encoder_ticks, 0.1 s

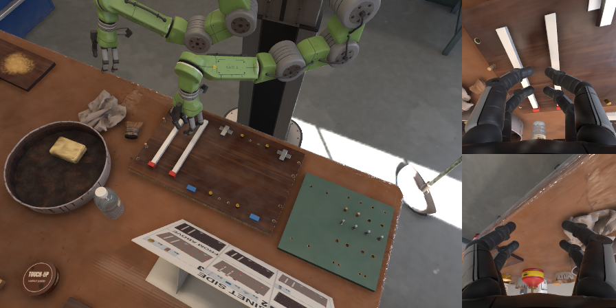R joints 78 -30 75 74 56 -127 -76, 216 -595 95, 24 -24 -94, 68 73 -1, 72, tips 18 -44 146, 18 44 146, -18 44 146, -18 -44 146. L joints -55 -3 75 36 37 -121 -16, 383 -207 80, 16 -9 -98, 38 93 -2, 16, tips 18 16 146, 18 -16 147, -18 -16 146, -18 15 146. Torso joints 653. Base. Camera 983 112 1064, -48 -12 -87, -30 95 3
2932,1704,2898,2889,2684,608,1181,72,18,-44,146,18,44,146,-18,44,146,-18,-44,146,1417,2009,2898,2458,2468,671,1867,16,18,16,146,18,-16,147,-18,-16,146,-18,15,146,653,0,0,2048

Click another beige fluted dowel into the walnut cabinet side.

2931,1705,2897,2889,2683,609,1180,73,18,-44,146,18,44,146,-18,44,146,-18,-44,146,1471,1883,2985,2507,2477,637,1925,16,18,16,146,18,-15,147,-18,-16,146,-18,15,147,653,0,0,2048
